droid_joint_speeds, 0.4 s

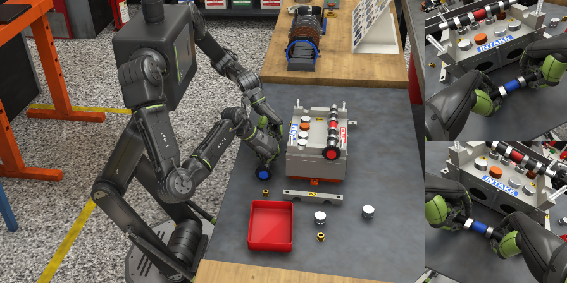R joints 23 32 -58 125 16 -82 72, 355 -47 19, -13 26 -96, 99 1 -13, 5, tips 16 38 120, 15 72 124, 7 45 62, -10 43 56, -22 42 51. L joints 18 35 -53 125 18 -73 71, 353 47 17, -13 -37 -92, -99 3 13, 5, tips 15 -38 120, 15 -72 124, 6 -45 62, -10 -43 56, -22 -41 51. Torso joints 462. Base. Camera 559 -1371 1026, -23 79 -57, 97 22 -7

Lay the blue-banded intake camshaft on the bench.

[0.00, 0.00, 0.00, 0.00, -0.01, 0.00, 0.00, 0.97, 0.000, 0.000, 0.000, 0.000, -0.005, 0.000, 0.000, 0.000, 0.000, 0.000, 0.000, 0.000, 0.000, 0.000, 0.000, 0.00, 0.00, 0.00, 0.00, 0.00, 0.00, 0.00, 0.93, 0.000, 0.000, 0.000, -0.002, -0.003, 0.001, 0.000, 0.000, 0.000, 0.000, 0.000, 0.000, 0.000, 0.000, 0.000, 0.000, 0.000, 0.000, 0.000]
